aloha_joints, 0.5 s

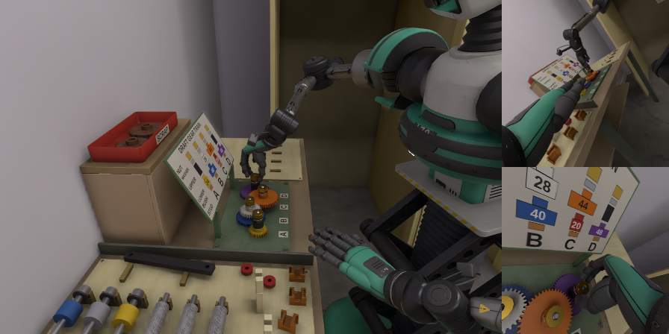R joints 71 71 -83 128 38 -97 115, 424 -306 77, 0 0 -100, 55 -83 0, 32, tips 15 23 125, 23 69 126, 6 70 126, -10 41 63, -21 39 58. L joints 88 82 -125 131 -5 12 57, 318 108 50, 15 -44 -88, -31 83 -47, 30, tips 55 -104 74, 27 -144 97, 4 -153 102, -17 -145 98, -40 -122 85. Torso joints 236. Base. Camera 578 510 547, -15 -87 -47, -98 19 -3
[1.534, 1.431, -2.181, 2.282, -0.094, 0.206, 0.990, 0.31, 0.055, -0.104, 0.074, 0.027, -0.144, 0.097, 0.004, -0.153, 0.102, -0.017, -0.145, 0.098, -0.040, -0.122, 0.085, 1.232, 1.237, -1.445, 2.241, 0.662, -1.697, 2.014, 0.33, 0.015, 0.023, 0.125, 0.023, 0.069, 0.126, 0.006, 0.070, 0.126, -0.010, 0.041, 0.063, -0.021, 0.039, 0.058, 0.236, 0.000, 0.000, 0.000]

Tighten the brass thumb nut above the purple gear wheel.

[1.534, 1.430, -2.182, 2.282, -0.094, 0.205, 0.991, 0.31, 0.056, -0.104, 0.074, 0.027, -0.143, 0.097, 0.004, -0.153, 0.102, -0.017, -0.145, 0.098, -0.040, -0.122, 0.085, 1.177, 1.611, -1.442, 2.281, 0.808, -0.765, 0.875, 0.33, 0.015, 0.024, 0.125, 0.023, 0.070, 0.125, 0.006, 0.070, 0.126, -0.010, 0.041, 0.066, -0.021, 0.039, 0.059, 0.236, 0.000, 0.000, 0.000]
